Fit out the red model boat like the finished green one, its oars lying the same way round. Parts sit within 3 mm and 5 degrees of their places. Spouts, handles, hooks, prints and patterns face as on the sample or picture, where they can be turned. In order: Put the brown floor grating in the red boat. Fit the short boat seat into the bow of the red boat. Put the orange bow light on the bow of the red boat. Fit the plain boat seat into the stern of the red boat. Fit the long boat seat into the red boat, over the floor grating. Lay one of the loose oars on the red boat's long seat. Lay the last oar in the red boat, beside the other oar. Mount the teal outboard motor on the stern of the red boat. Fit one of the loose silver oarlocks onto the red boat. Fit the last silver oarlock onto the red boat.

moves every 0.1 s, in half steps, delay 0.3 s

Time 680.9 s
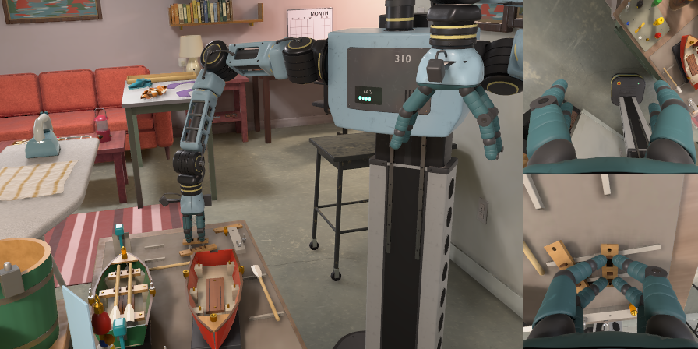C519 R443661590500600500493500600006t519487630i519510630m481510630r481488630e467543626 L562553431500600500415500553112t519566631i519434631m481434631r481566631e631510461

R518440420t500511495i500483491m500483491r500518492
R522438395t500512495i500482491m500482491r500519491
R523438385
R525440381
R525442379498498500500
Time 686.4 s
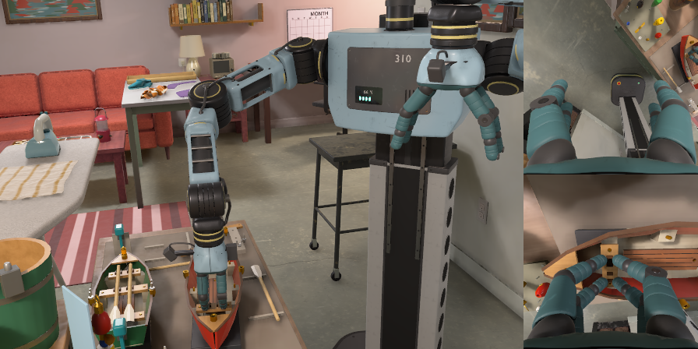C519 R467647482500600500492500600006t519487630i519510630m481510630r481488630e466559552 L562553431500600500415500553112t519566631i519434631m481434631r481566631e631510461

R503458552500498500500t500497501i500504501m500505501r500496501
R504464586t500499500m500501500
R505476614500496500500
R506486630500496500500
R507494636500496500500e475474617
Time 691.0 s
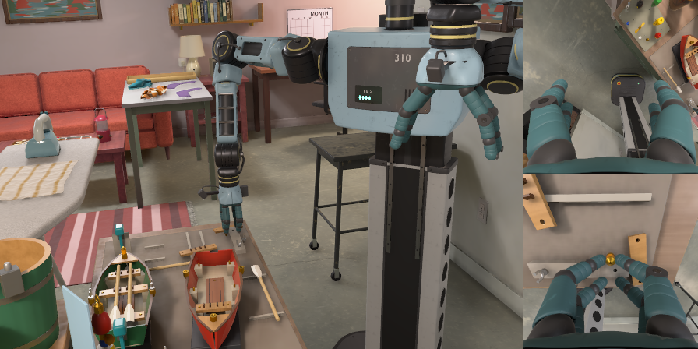C519 R468661603499600500478500598010t519487631i519513632m481513631r481488631e475536635 L562553431500600500415500553112t519566631i519434631m481434631r481566631e631510461

Rt500500499m500496500r500505500
Rm500496500
Rm500496500
Rt500503499i500494498m500497499r500504498
Rt500508497i500486494m500489494r500513493
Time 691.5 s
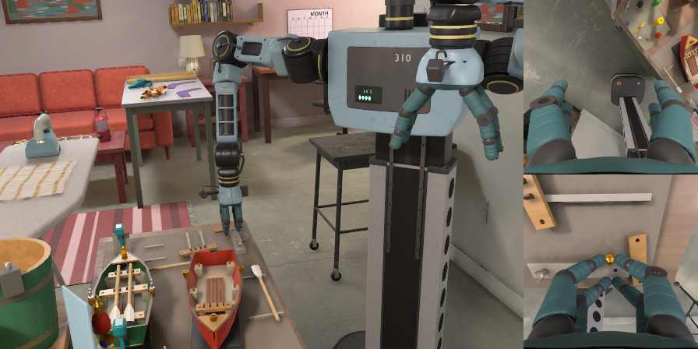C519 R468661603499600500478500598011t519486631i519513632m481509631r481494631e475536635 L562553431500600500415500553112t519566631i519434631m481434631r481566631e631510461

Rt500513494i500478489m500481489r500520488
Rt500515493i500478488m500479488r500522487
hold
Ri500479489
hold
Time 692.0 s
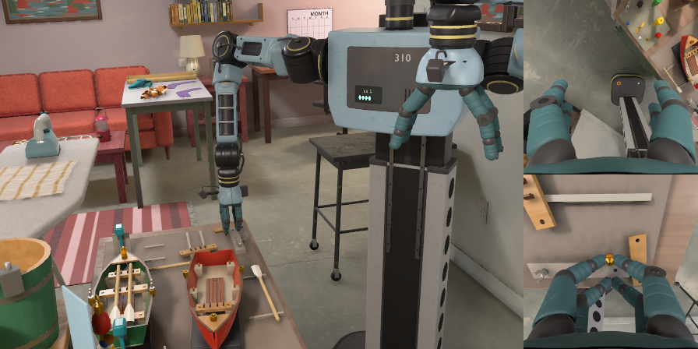C519 R468661603499600500478500598006t519488630i519510631m481506630r481496630e475536635 L562553431500600500415500553112t519566631i519434631m481434631r481566631e631510461

hold
R502482498e502486500
R503466492e509474505
R503452464500496500500
R501448432500494500500
R501448401500490500500
R503452383500490500500
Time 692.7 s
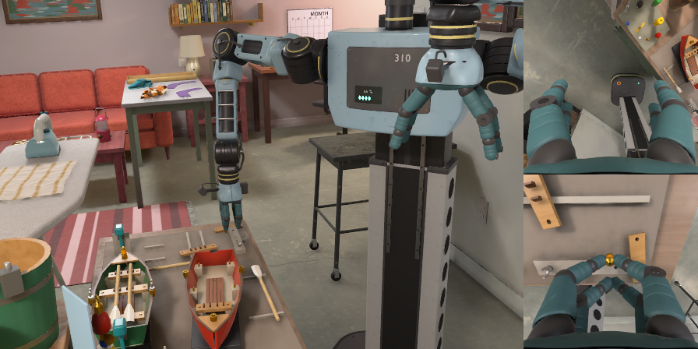C519 R468657602499600500478500598006t519488630i519510631m481506630r481496630e476534635 L562553431500600500415500553112t519566631i519434631m481434631r481566631e631510461

R502454373498488500500
R504456371498488500500
R502454371498488500500
R502456371500490500500
R502458369500490500500
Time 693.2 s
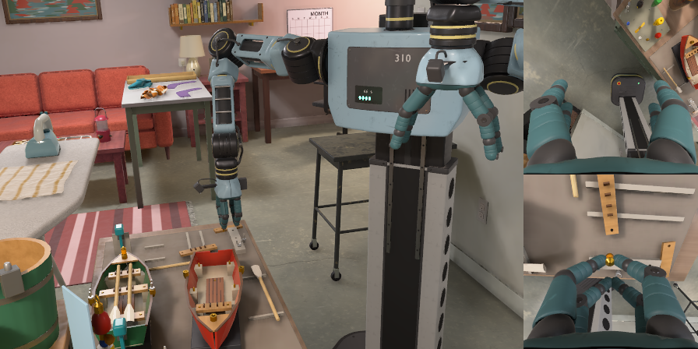C519 R469646577499600500470500595006t519488630i519510631m481506630r481496630e471537631 L562553431500600500415500553112t519566631i519434631m481434631r481566631e631510461

R503464367500488500500
R503472367498488500500
R503482365498488500500
R503490365498490500500e460534379
R501494363498490500500
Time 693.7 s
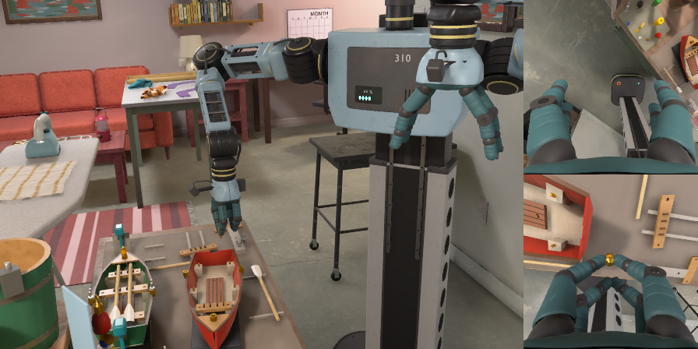C519 R470638551499600501463499593006t519488630i519510631m481506630r481496630e463544619 L562553431500600500415500553112t519566631i519434631m481434631r481566631e631510461

R501496365500488500500
R501498365500488500500
R503498365498488500500
R503498365498490500500
R503498365498490500500
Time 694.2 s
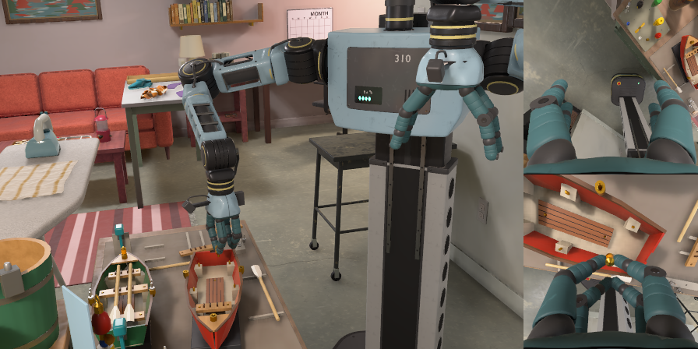C519 R471637522500600501455499589006t519488630i519510631m481506630r481496630e455551593 L562553431500600500415500553112t519566631i519434631m481434631r481566631e631510461

R501498365498488502500
R501500365498488502500
R501498367496488502500
R501500379496490502500
R500500400496492502500
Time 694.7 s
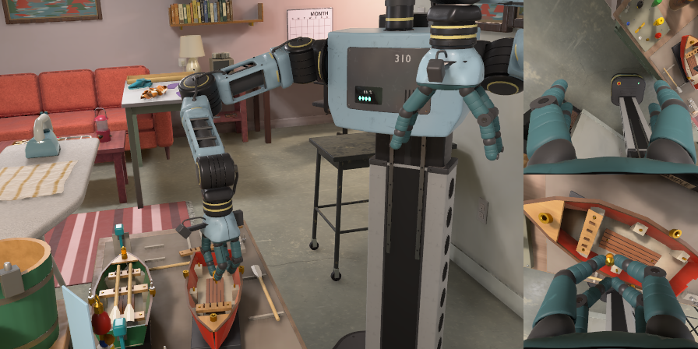C519 R472637492500600501448499585006t519488630i519510631m481506630r481496630e459556566 L562553431500600500415500553112t519566631i519434631m481434631r481566631e631510461

R500500436
R499500470498498500500
hold
hold
hold
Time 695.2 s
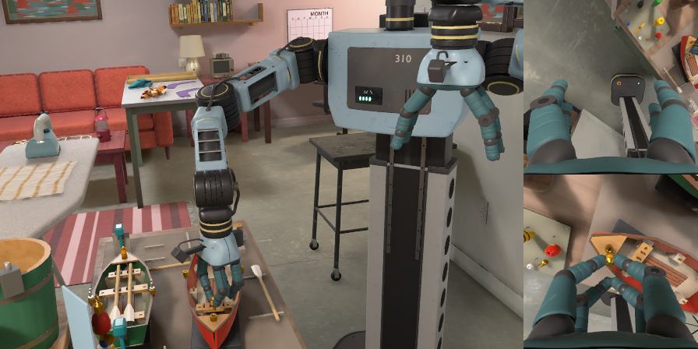C519 R473636469500600501443499582006t519488630i519510631m481506630r481496630e472559543 L562553431500600500415500553112t519566631i519434631m481434631r481566631e631510461

R498500504498500502500
hold
hold
R500498502500500500500
hold
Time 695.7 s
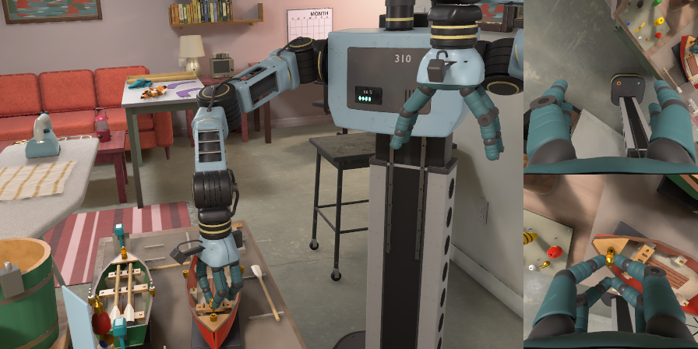C519 R472637469500600500443500582006t519488630i519510631m481506630r481496630e472559543 L562553431500600500415500553112t519566631i519434631m481434631r481566631e631510461

hold
hold
R502500502502510500500
R504500502504520500500
R504502500504526502500
R502504500504526502500
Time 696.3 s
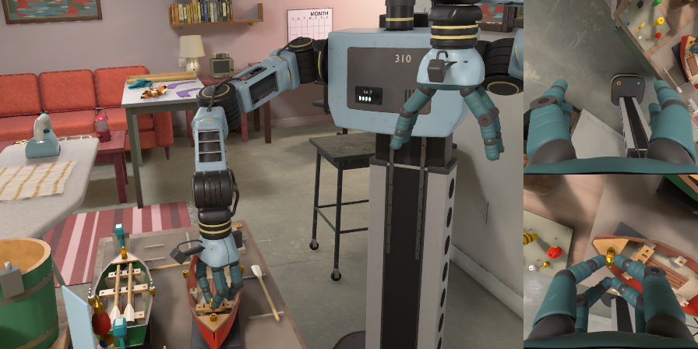C519 R472637469499600500443500582006t519488630i519510631m481506630r481496630e472559543 L562553431500600500415500553112t519566631i519434631m481434631r481566631e631510461

R500504502504518502500
R502500502502510500500
hold
R500498502
hold
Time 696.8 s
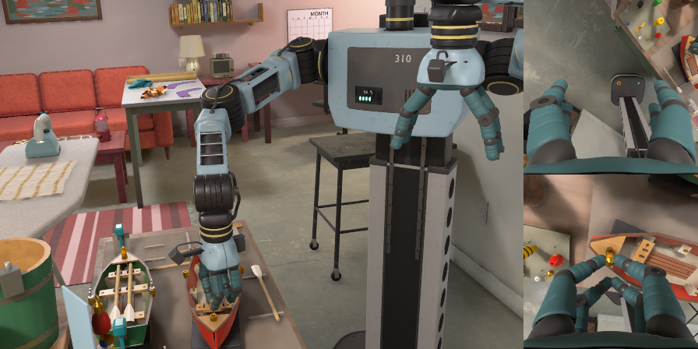C519 R473638469499600503457497590006t519488630i519510631m481506630r481496630e474560541 L562553431500600500415500553112t519566631i519434631m481434631r481566631e631510461

hold
R500504504
R500508504
R500512502500500502500
R500512502
R500512502
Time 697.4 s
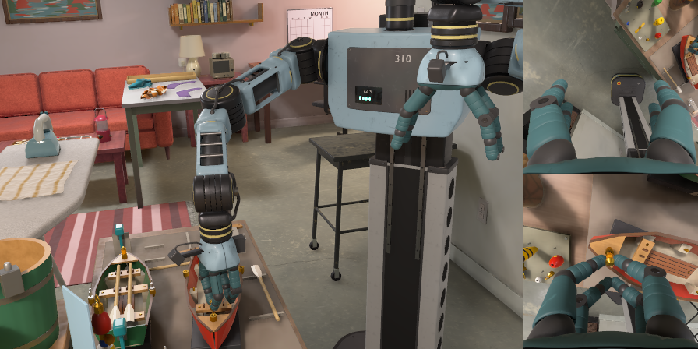C519 R473638469499600503458497590006t519488630i519510631m481506630r481496630e474560541 L562553431500600500415500553112t519566631i519434631m481434631r481566631e631510461

R500512502
hold
R502506504
hold
R500500504
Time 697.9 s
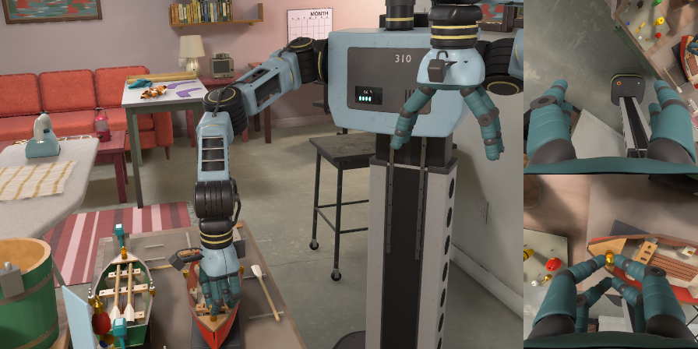C519 R472641469499600504458496590006t519488630i519510631m481506630r481496630e475561540 L562553431500600500415500553112t519566631i519434631m481434631r481566631e631510461

hold
hold
R500502502
R500506502
R502512502
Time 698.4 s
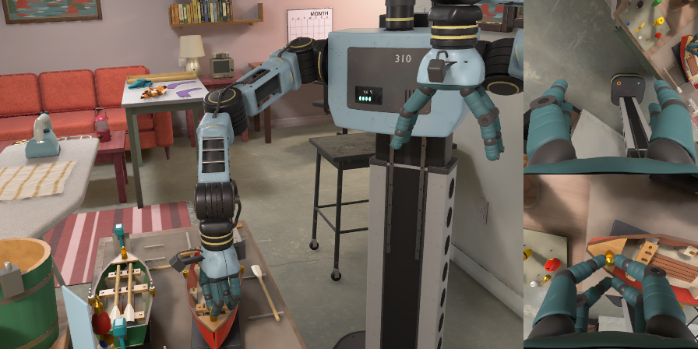C519 R472641469499600503457496590006t519488630i519510631m481506630r481496630e475561540 L562553431500600500415500553112t519566631i519434631m481434631r481566631e631510461

R500516504
Rt500512495i500478489
hold
R500508504500500498500
R500504504
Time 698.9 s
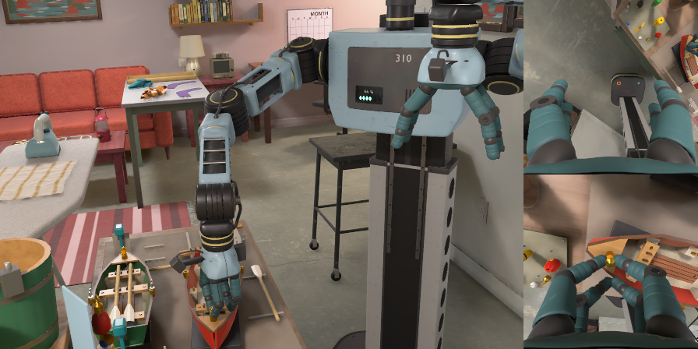C519 R472642469498600503458496591005t519489629i519510631m481506630r481496630e476562540 L562553431500600500415500553112t519566631i519434631m481434631r481566631e631510461

hold
hold
hold
Rt500509497i500483492m500485492r500516491
R500502504t500503499i500494498m500495498r500506498
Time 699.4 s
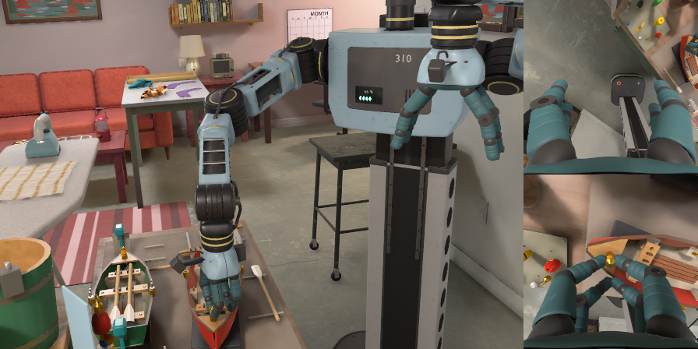C519 R472642469498600503458497591006t519489629i519510631m481506630r481496630e476562540 L562553431500600500415500553112t519566631i519434631m481434631r481566631e631510461

Rt500499500i500501500m500501500r500499500
Rt500497500i500503500m500503500r500497500
R500500502t500496500i500505500m500504500r500495500
R500494502
R500478502m500504500r500496500
R501462506t500500501i500502500m500506500r500492500
R502446520t500500501
R504438540i500501500r500494500
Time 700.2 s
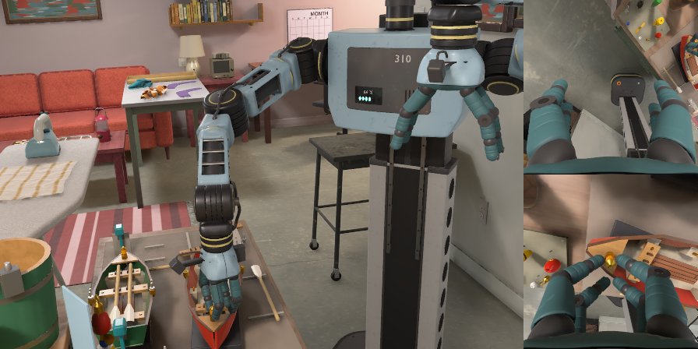C519 R472642469499600503458497591015t519484630i519515631m481511631r481491631e476562540 L562553431500600500415500553112t519566631i519434631m481434631r481566631e631510461

R505450576t500499500m500502500
R506472610t500499500r500498500
R507490634e439480614
R508498642500502498500e449480617
R510500642m500501500
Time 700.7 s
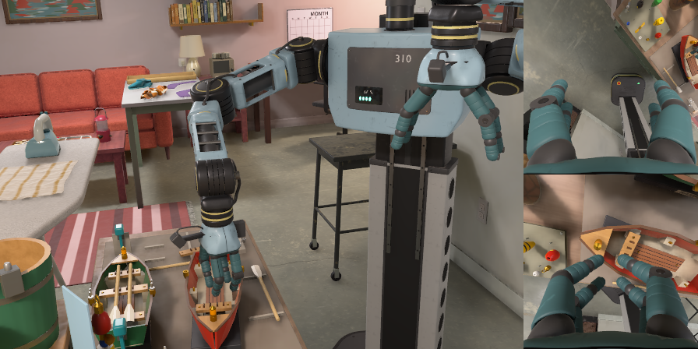C519 R473632477498600502458497591017t519483631i519517631m481516631r481484631e468557547 L562553431500600500415500553112t519566631i519434631m481434631r481566631e631510461

R510500642
R510500642
R510500642
R510502642
R510500642
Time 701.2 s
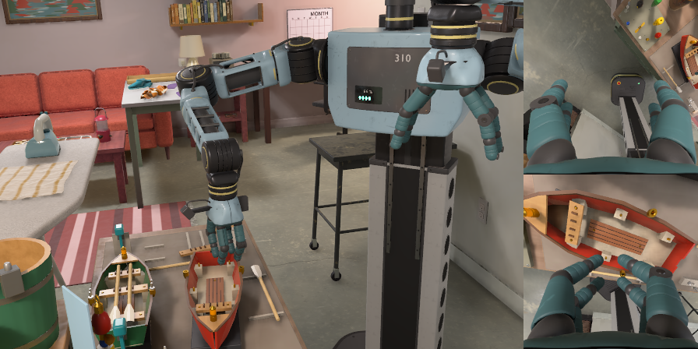C519 R473631506499600501458498591018t519483631i519517631m481517631r481483631e456553573 L562553431500600500415500553112t519566631i519434631m481434631r481566631e631510461

R510502642502502500500
R510500642500502500500
R510500642
R509500640
R509500640
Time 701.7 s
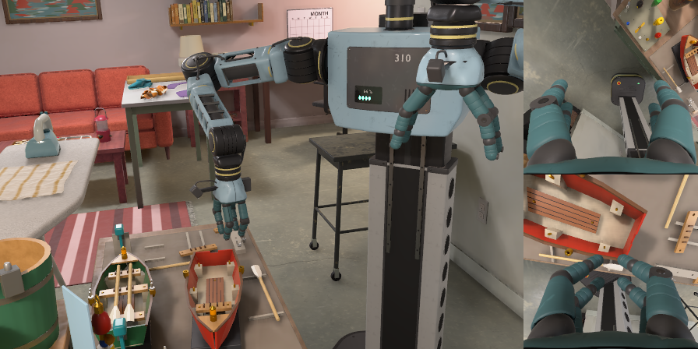C519 R474631539499600501459499591018t519483631i519517631m481517631r481483631e458547607 L562553431500600500415500553112t519566631i519434631m481434631r481566631e631510461

R509500640502500498500e587446612
R509500640e600442605
R509502638500502498500
R511512638
R511524634
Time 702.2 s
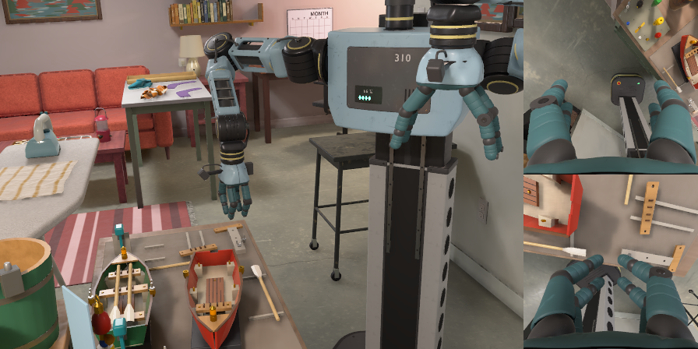C519 R475631569499600501459499591018t519483631i519517631m481517631r481483631e474536634 L562553431500600500415500553112t519566631i519434631m481434631r481566631e631510461

R508544628e559458525
R508560622e533476513
R507570618500502500500e517494506
R507574614
R508568604
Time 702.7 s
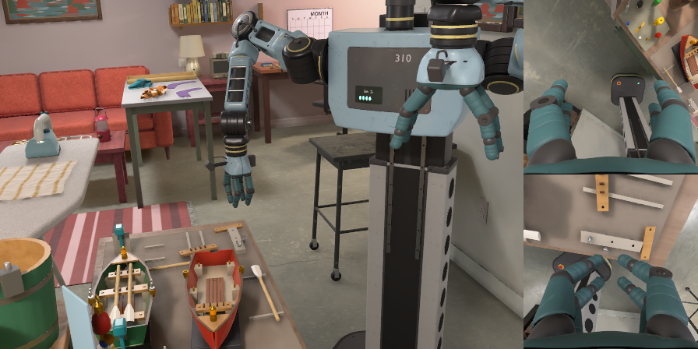C519 R476637595500600500460500592018t519483631i519517631m481517631r481483631e489525644 L562553431500600500415500553112t519566631i519434631m481434631r481566631e631510461

R506558588
R506536558
hold
hold
hold
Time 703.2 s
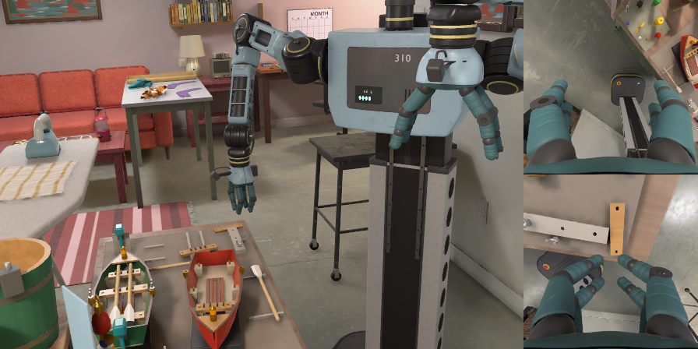C519 R476651617500600500461500592018t519483631i519517631m481517631r481483631e490526644 L562553431500600500415500553112t519566631i519434631m481434631r481566631e631510461

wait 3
R500500500
hold
hold
R502500500
hold
R502500500
hold
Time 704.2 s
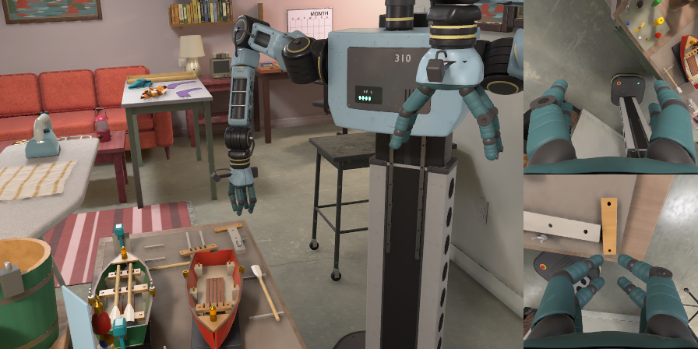C519 R476653619500600500461500592018t519483631i519517631m481517631r481483631e489526644 L562553431500600500415500553112t519566631i519434631m481434631r481566631e631510461

R502502500t500499500i500501500r500499500
R502516500
R502534498
R502544498
R502544500
R502536500
R502526502
R502514502
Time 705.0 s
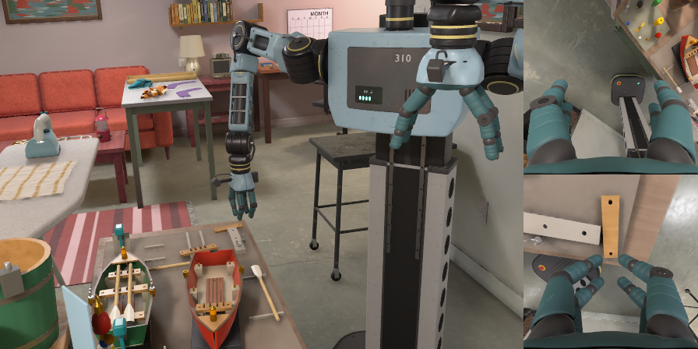C519 R477657618500600500461500592020t519482631i519518631m481517631r481482631e487531644 L562553431500600500415500553112t519566631i519434631m481434631r481566631e631510461

hold
hold
R502500500
hold
hold
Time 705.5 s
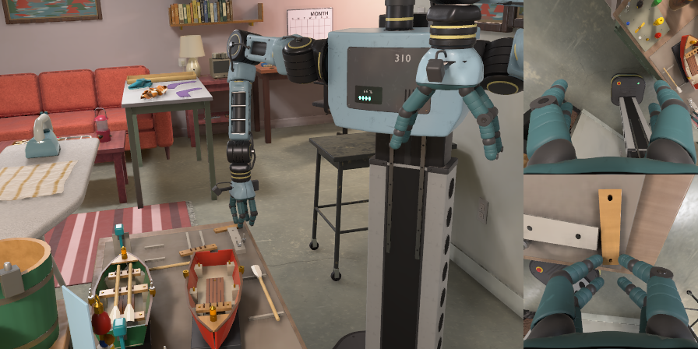C519 R477663619500600500461500592020t519482631i519518631m481517631r481482631e485536643 L562553431500600500415500553112t519566631i519434631m481434631r481566631e631510461

Rt500504500i500495500m500496500r500505500
hold
Rt500504500i500495500m500496500
Rt500499500i500501500m500496500r500505500
Rm500496500r500505500
Ri500501499m500496500r500505500
Rm500496500r500505500
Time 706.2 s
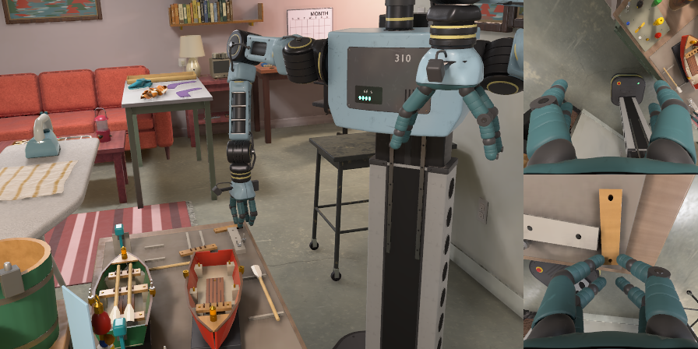C519 R477663618500600500461500592014t519485631i519515632m481514631r481486631e485536643 L562553431500600500415500553112t519566631i519434631m481434631r481566631e631510461

Rm500496500r500505500
Rm500496500r500505500
Rm500496500
Rt500502499i500497499m500497499r500503498
Rt500505498i500492497m500492496r500508495
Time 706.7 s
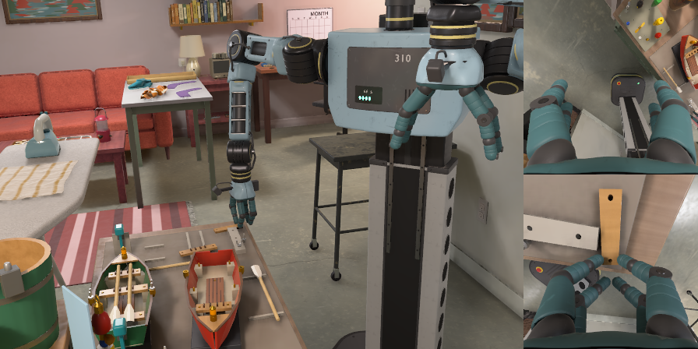C519 R477663618500600500461500592017t519483631i519516631m481509631r481492631e485536643 L562553431500600500415500553112t519566631i519434631m481434631r481566631e631510461

Rm500493496
Rt500504499i500493498m500493496r500508496
Rt500503499i500495498m500492496r500509496
Rt500503500i500495499m500490496r500510496
Rt500504499i500493498m500489495r500511495
Rt500505498i500492497m500488494r500513494
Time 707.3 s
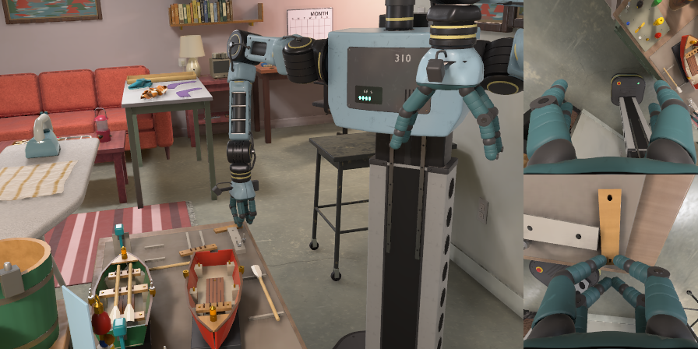C519 R477663618500600500461500592007t519487629i519511629m481507630r481495630e485536643 L562553431500600500415500553112t519566631i519434631m481434631r481566631e631510461

R500500502t500506498i500491496m500487494r500514493
R499500508i500489495m500486493r500515492
R497498514t500507497i500488495m500484492r500516492
R496498518t500508497i500487494m500483491r500517491
R496498518t500509496i500486493m500482490r500518490
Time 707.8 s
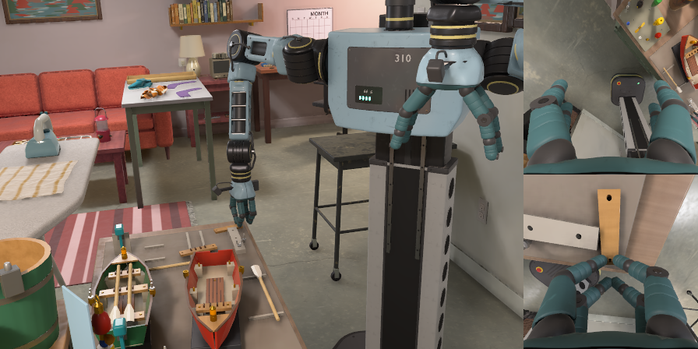C519 R477663618500600500461500592007t519488629i519511629m481507630r481495630e485536643 L562553431500600500415500553112t519566631i519434631m481434631r481566631e631510461

R497498512t500510496i500485493m500481490r500519489
Rt500511495i500484492m500480489r500520488
hold
hold
Rt500509496i500485493m500483490r500517490
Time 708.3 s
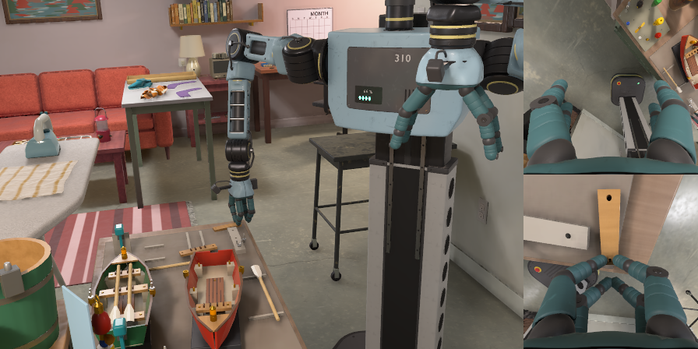C519 R476663622500600500461500592007t519488630i519511629m481507630r481496630e484535642 L562553431500600500415500553112t519566631i519434631m481434631r481566631e631510461

R502496502t500503499i500494497m500493496r500506496
Rt500497501i500503501m500506500r500492500
R502492500t500495502i500507502m500511501r500487501
R500480498t500494502i500508502
R494466499t500496501
R477452492i500503500e504458496
R458448484i500501500
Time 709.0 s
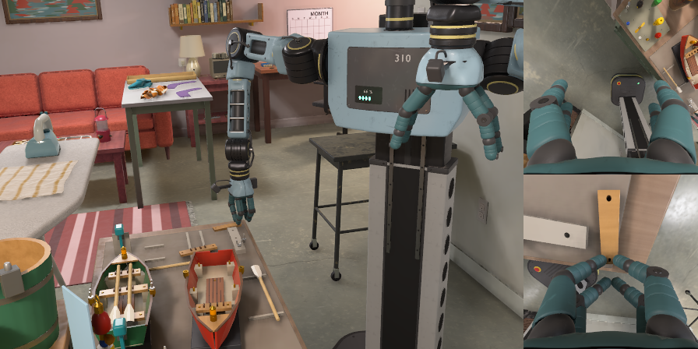C519 R475662622500600500461500592012t519485631i519514630m481512630r481488630e485533642 L562553431500600500415500553112t519566631i519434631m481434631r481566631e631510461

R442460477
R439478476
R456492480
R477498490
hold
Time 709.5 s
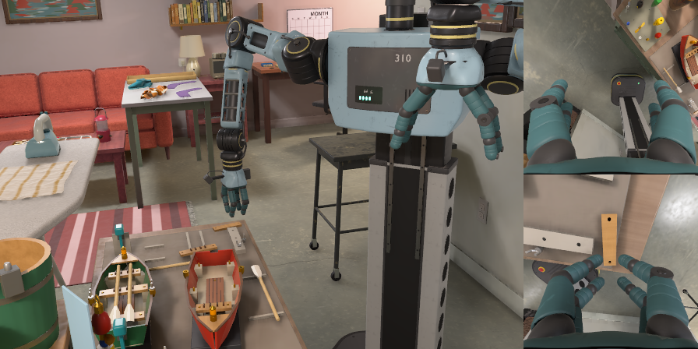C519 R469653619500600500461500592019t519482631i519518631m481517631r481483631e484526641 L562553431500600500415500553112t519566631i519434631m481434631r481566631e631510461

hold
hold
hold
R502516500r500499500
R504534502
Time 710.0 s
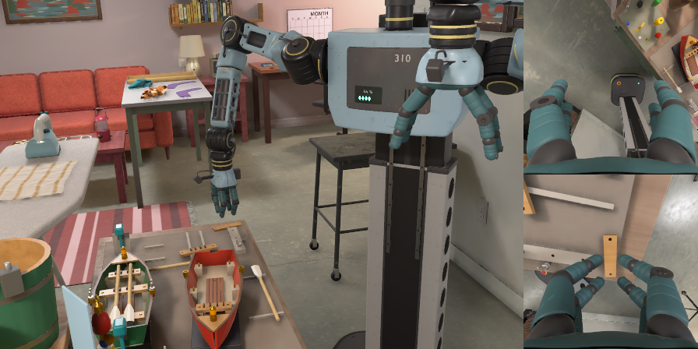C519 R464653617500600500461500592020t519482631i519518631m481517631r481483631e481526639 L562553431500600500415500553112t519566631i519434631m481434631r481566631e631510461

R504546502498500500500
R502546500
R502538500
R502526500e478520484
R502514500e483510486
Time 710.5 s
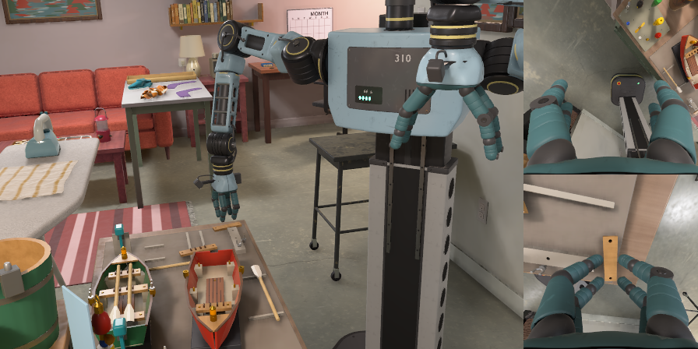C519 R464657617500600500461500592020t519482631i519518631m481517631r481482631e479530637 L562553431500600500415500553112t519566631i519434631m481434631r481566631e631510461

hold
hold
hold
hold
Rt500505500i500495500m500495500r500506500
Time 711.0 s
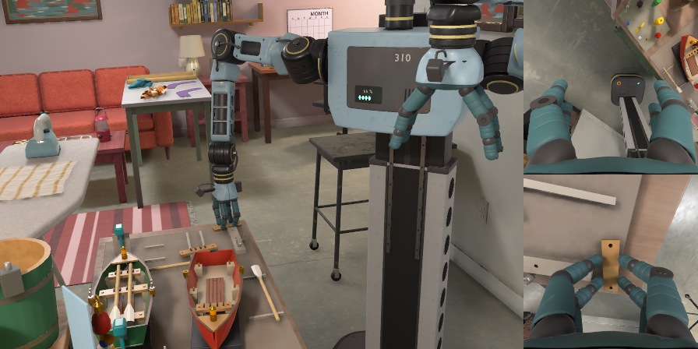C519 R464663617500600499461501592020t519482631i519518631m481517631r481482631e474534634 L562553431500600500415500553112t519566631i519434631m481434631r481566631e631510461

hold
Rt500505500m500495500
Rt500503499i500496499m500495498r500505498
Rt500507497i500490496m500489496r500511496
Rt500508497i500489496m500488495r500512495
Ri500490496m500490496r500511496
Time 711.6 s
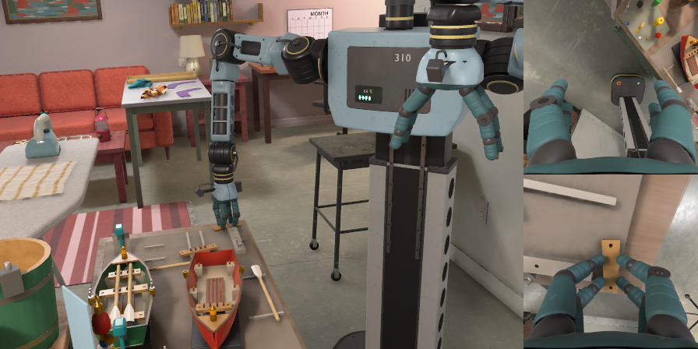C519 R464663616500600499461501592013t519486631i519515631m481515631r481485632e474534634 L562553431500600500415500553112t519566631i519434631m481434631r481566631e631510461

Rt500507498i500489496m500489496r500512496
Rt500508497i500488495m500488495r500513495
Ri500487494m500486494r500514494
Rt500509496i500485493m500485493r500515493
Rt500510496i500484493m500484493r500516493
R500498502t500511495i500483492m500482492r500517492
R500484496i500482491m500481491r500519491
R501464486500502500500t500512494i500481490m500480490r500520490
R500444462500506500500t500513494i500480490m500479489r500521489
R500430438500508500500
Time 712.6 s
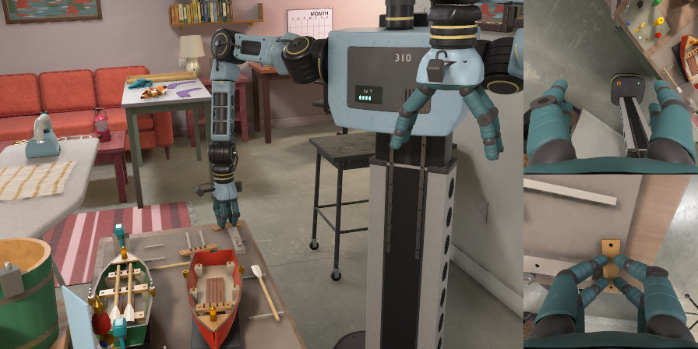C519 R464663617500600499461501592006t519489630i519512630m481511630r481489631e474534634 L562553431500600500415500553112t519566631i519434631m481434631r481566631e631510461

R500424416500510500500
R499420404500512500500
R498420398500512500500e517492510
R498422394500512500500e509502507
R500428392500512500500
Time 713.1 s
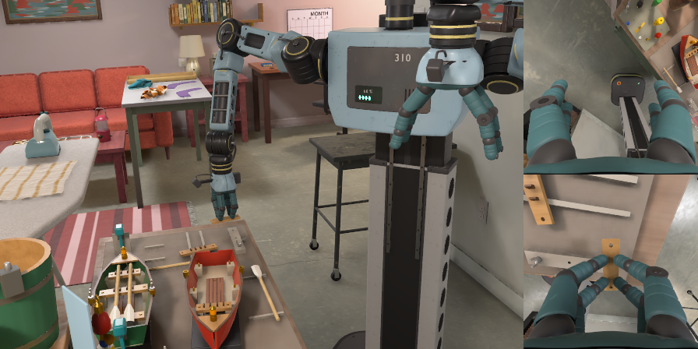C519 R464650605500600500465500594006t519489630i519512630m481511630r481489631e480527638 L562553431500600500415500553112t519566631i519434631m481434631r481566631e631510461

R499436386500512500500
R499452380498512500500
R496470374498512500500
R498488372498512500500
R498500370500512500500
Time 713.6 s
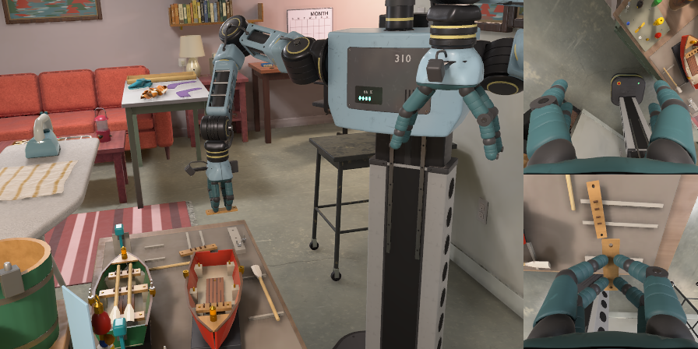C519 R464634582500600500474500597006t519489630i519512630m481511630r481489631e478530636 L562553431500600500415500553112t519566631i519434631m481434631r481566631e631510461

R498510372500512500500
R498520374498512500500
R498530376498512500500
R498536378498510502500
R499536390498510502500e466546393
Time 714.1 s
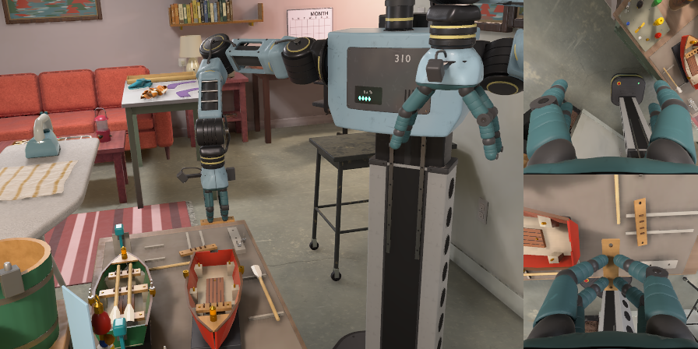C519 R463633554500600500483500599006t519489630i519512630m481511630r481489631e463543619 L562553431500600500415500553112t519566631i519434631m481434631r481566631e631510461

R499532408498508502500e477534408
R500520442e488522441
R502510474
hold
hold
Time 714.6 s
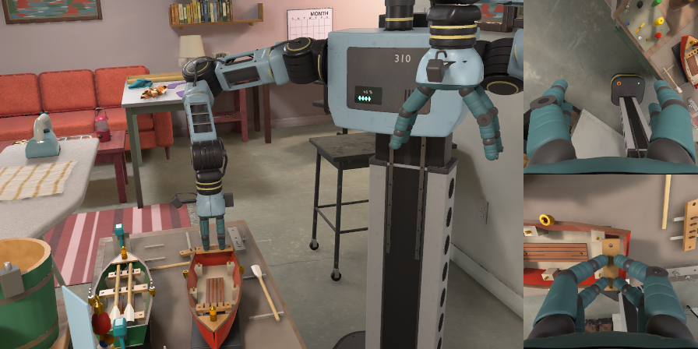C519 R463641530500600500490500600006t519489630i519512630m481511630r481489631e456553598 L562553431500600500415500553112t519566631i519434631m481434631r481566631e631510461

hold
hold
R500506500
R498512500
R498514500
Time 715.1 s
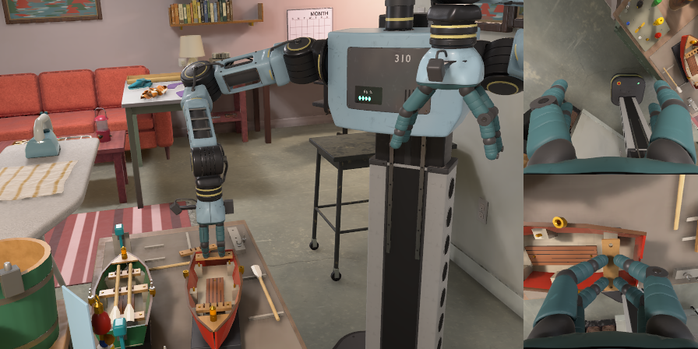C519 R463642528500600500491500600006t519489630i519512630m481511630r481489631e456553597 L562553431500600500415500553112t519566631i519434631m481434631r481566631e631510461

R500514500
R502512502
R502510502
R502506502500502502500
hold
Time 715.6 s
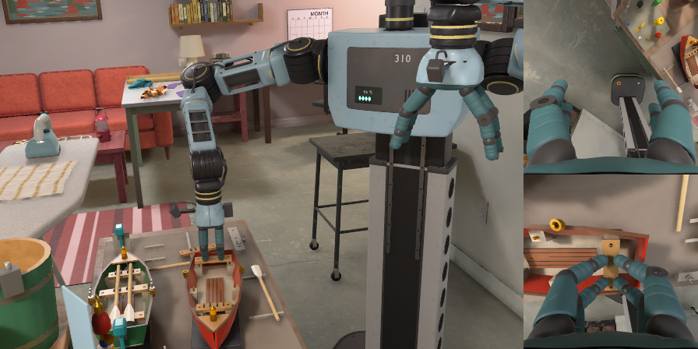C519 R463644528500600500491500600006t519489630i519512630m481511630r481489631e456554596 L562553431500600500415500553112t519566631i519434631m481434631r481566631e631510461

hold
R500500500500500500500
hold
hold
R500508502
